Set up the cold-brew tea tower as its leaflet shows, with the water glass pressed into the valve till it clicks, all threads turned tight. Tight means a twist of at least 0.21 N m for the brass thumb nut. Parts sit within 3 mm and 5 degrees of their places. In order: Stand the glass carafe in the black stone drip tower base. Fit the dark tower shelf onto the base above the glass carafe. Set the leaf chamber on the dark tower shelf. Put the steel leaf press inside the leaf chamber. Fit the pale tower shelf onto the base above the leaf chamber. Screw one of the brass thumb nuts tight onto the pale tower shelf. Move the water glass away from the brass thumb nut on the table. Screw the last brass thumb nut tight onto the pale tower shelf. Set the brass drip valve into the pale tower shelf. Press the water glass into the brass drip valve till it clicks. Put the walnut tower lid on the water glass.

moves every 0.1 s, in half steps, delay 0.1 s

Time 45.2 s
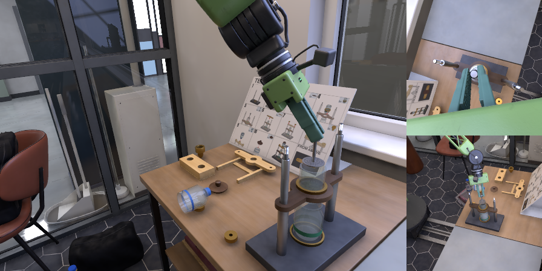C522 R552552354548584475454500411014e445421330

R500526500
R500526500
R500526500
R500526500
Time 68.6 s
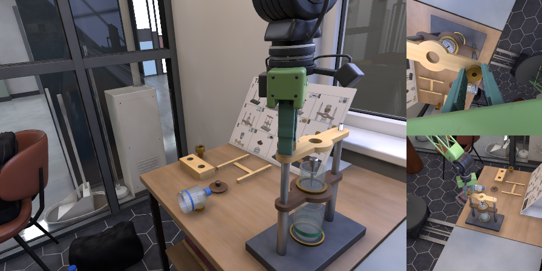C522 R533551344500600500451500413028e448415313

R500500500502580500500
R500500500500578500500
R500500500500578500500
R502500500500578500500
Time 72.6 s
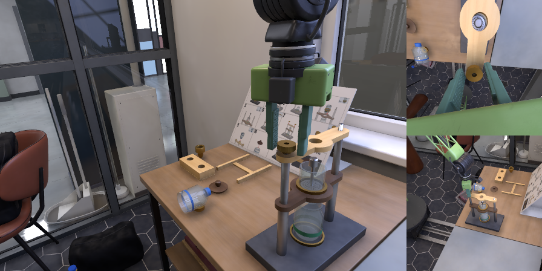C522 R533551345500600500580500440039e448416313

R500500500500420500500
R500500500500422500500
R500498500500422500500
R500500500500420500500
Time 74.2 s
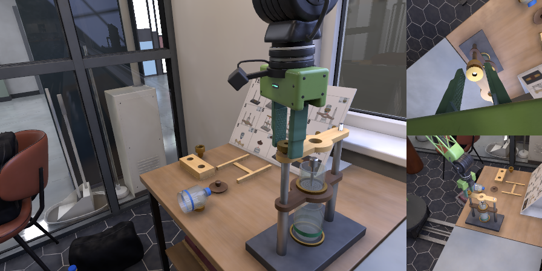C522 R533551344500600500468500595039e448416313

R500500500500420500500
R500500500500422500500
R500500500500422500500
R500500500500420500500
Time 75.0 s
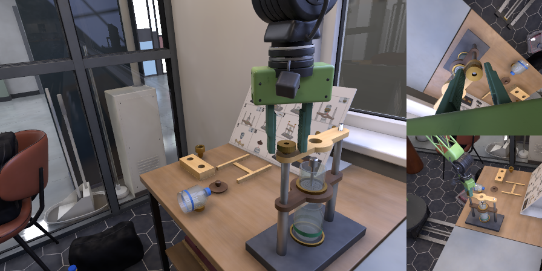C522 R533551344500600500400500500039e448416313

R500500500500420500500
R500500500500420500500
R500500500500420500500
R500500500500420500500
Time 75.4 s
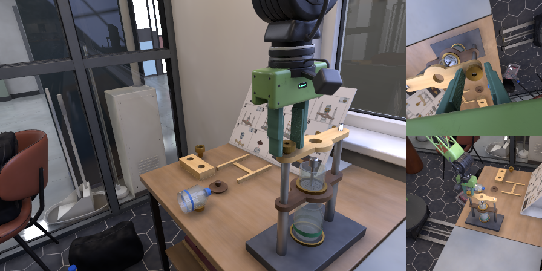C522 R533551344500600500418500443039e448416313

R500500500500422500500
R500500500500422500500
R500500500500420500500
R500500500500420500500
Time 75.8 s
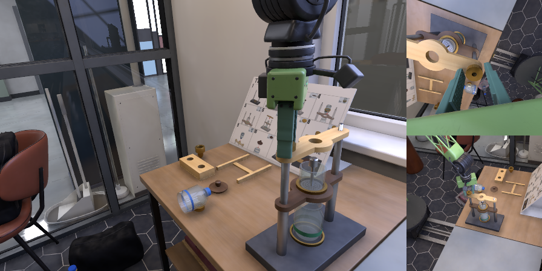C522 R533551344500600500466500406039e448416313

R500500500500432500500
R500500500500462500500
hold
hold
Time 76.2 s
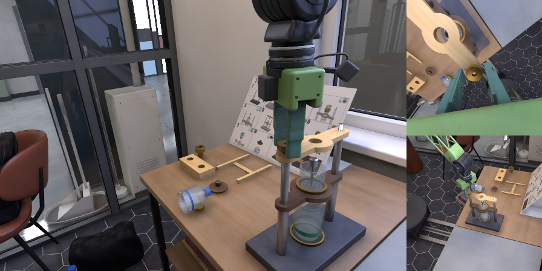C522 R533551344500600500513500401039e448416313

R500500500500534500483
R500500500500568500500
R500500500500580500500
R500500500500580500500
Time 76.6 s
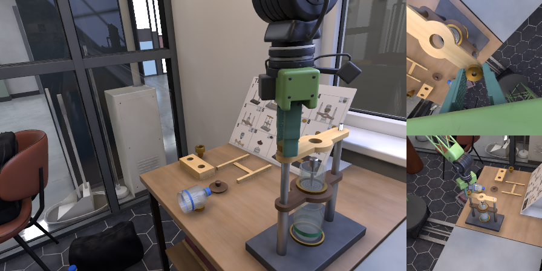C522 R533551344500600500496500400032e448416313

R500500500500580500500
R500500500500580500500
R500500500500580500500
R500500500500580500500
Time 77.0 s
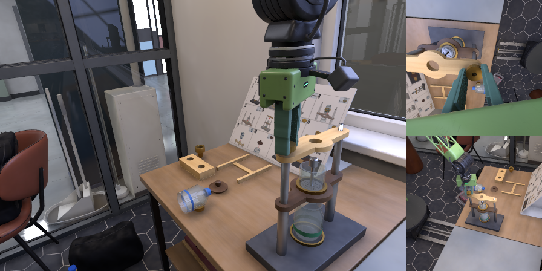C522 R533551345500600500432500426027e448416313

R500500500500580500500
R500500500500580500500
R500500500500578500500
R500500500500578500500
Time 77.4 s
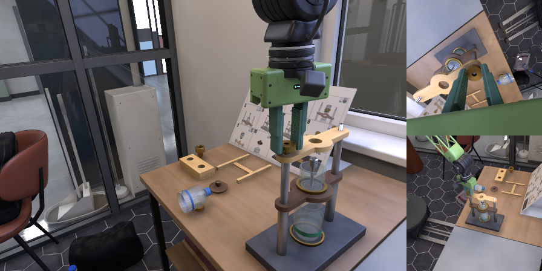C522 R533551345500600500402500480027e448416313

R500500500500580500500
R500500500500580500500
R500500500500580500500
R500500500500580500500
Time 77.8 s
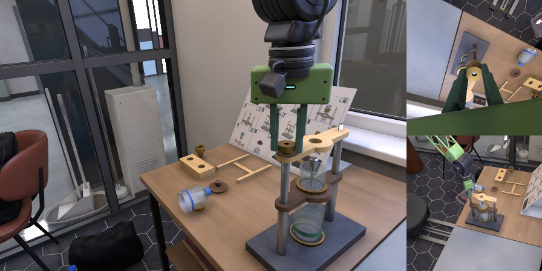C522 R533551345500600500408500540027e448416313

R502500500500580500500
R502500500500578500500
R500500500500578500500
R500500500500580500500
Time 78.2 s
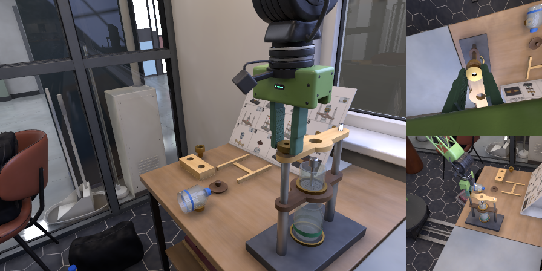C522 R533551345500600500448500585027e448416313

R500500500500580500500
R502500500500580500500
R502500500500580500500
R502500500500580500500
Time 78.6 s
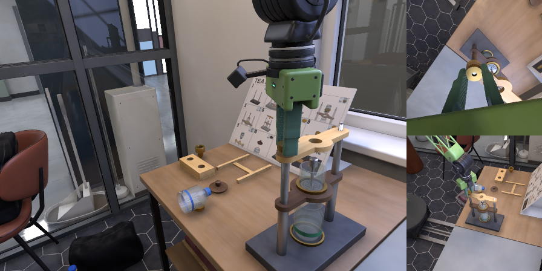C522 R533551345500600500507500600027e448416313

R500500500500578500500
R500500500500578500500
R500500500500580500500
R502500500500580500500
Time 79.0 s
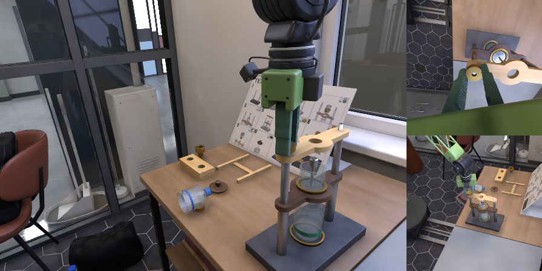C522 R533551345500600500563500578027e448416313

R502500500500580500500
R500500500500580500500
R500500500500580500500
R500500500500580500500
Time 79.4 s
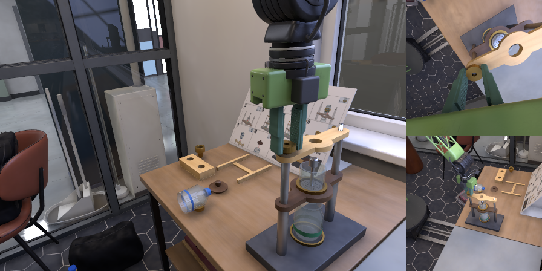C522 R533551345500600500596500526027e448416313

R500500500500578500500
R500500500500578500500
R500500500500580500500
R500500500500580500500
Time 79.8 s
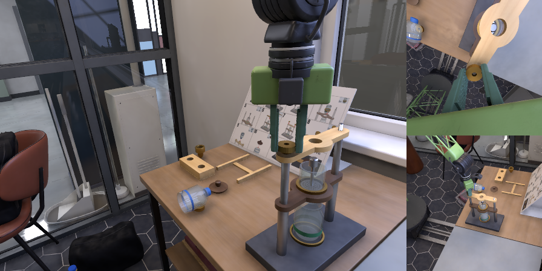C522 R533551345500600500594500466027e448416313

R500500500500580500500
R500500500500570500500
R500500500500538500500
hold
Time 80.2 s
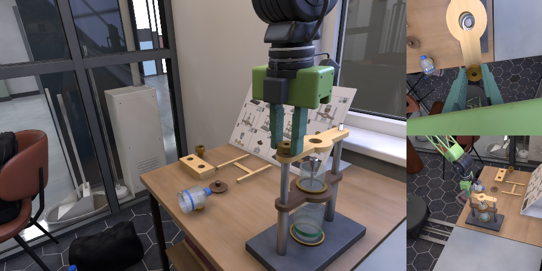C522 R533551345500600500559500419027e448416313

hold
R500500500500466500512
R500500500500432500500
R502500500500422500500
